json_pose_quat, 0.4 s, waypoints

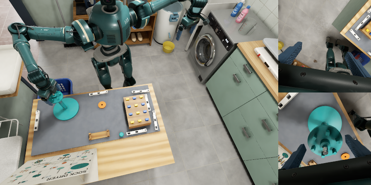R 221 -539 222, 0 0 -100, -68 73 0, 100. L 415 301 462, 0 0 -100, 0 -100 0, 110. Base. Camera 837 -418 1070, -35 34 -87, 59 80 7
{"right": {"position": [0.221, -0.539, 0.222], "rotation": [0.001, -0.366, 0.930, 0.001], "gripper": 0.100}, "left": {"position": [0.415, 0.301, 0.462], "rotation": [0.000, -1.000, 0.000, 0.000], "gripper": 0.110}, "base": [0.000, 0.000, 0.000]}

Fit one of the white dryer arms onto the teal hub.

{"right": {"position": [0.217, -0.546, 0.283], "rotation": [-0.002, -0.365, 0.931, -0.002], "gripper": 0.060}, "left": {"position": [0.414, 0.302, 0.463]}}
